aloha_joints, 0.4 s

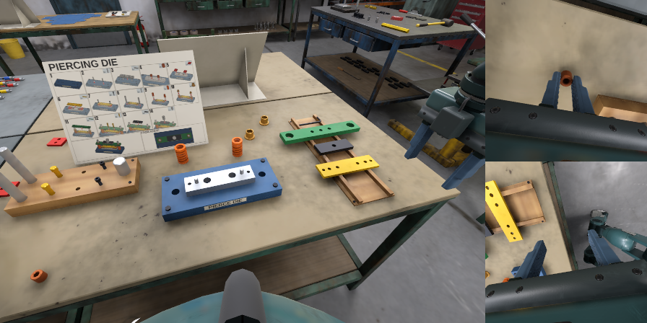R joints 126 70 -113 114 -75 96 -64, 388 -331 213, -1 0 -100, -96 -27 1, 68. L joints 82 91 -99 86 -88 73 -80, 349 586 25, 1 0 -100, 96 26 0, 19. Torso joints 369. Base. Head 0 43. Camera 112 0 482, 73 0 -68, 0 -100 0
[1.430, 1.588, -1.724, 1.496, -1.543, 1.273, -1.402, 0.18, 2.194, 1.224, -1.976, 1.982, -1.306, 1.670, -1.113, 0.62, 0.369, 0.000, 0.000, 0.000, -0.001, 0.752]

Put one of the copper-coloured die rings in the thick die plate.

[1.452, 1.604, -1.688, 1.515, -1.551, 1.330, -1.396, 0.00, 2.194, 1.225, -1.976, 1.983, -1.306, 1.670, -1.114, 0.62, 0.369, 0.000, 0.000, 0.000, 0.000, 0.752]
